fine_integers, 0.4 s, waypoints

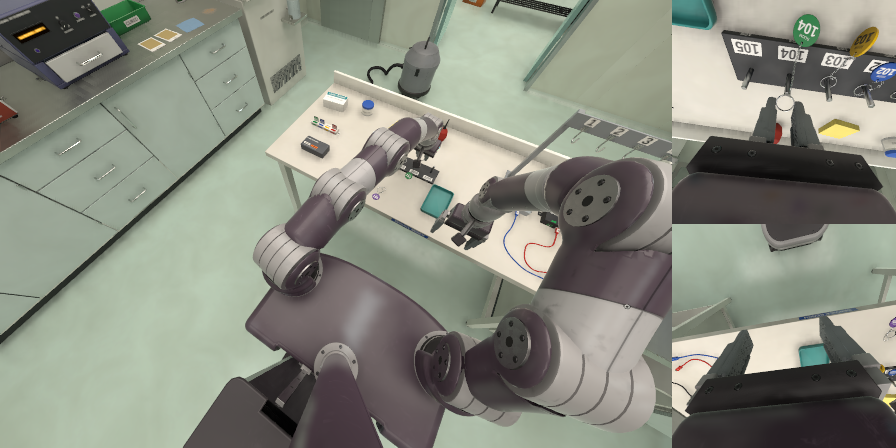R 398 -122 148, 0 0 -100, 0 100 0, 94. L 725 75 78, 44 -7 -90, 8 100 -4, 24. Camera -4 33 766, 37 23 -90, 53 -85 0
39824,-12200,14753,18,-31401,-36,9400,72533,7510,7823,1019,26815,-747,2377

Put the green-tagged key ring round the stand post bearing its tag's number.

39838,-12199,14744,16,-31398,-25,9400,72561,7529,4166,1021,26821,-745,2108
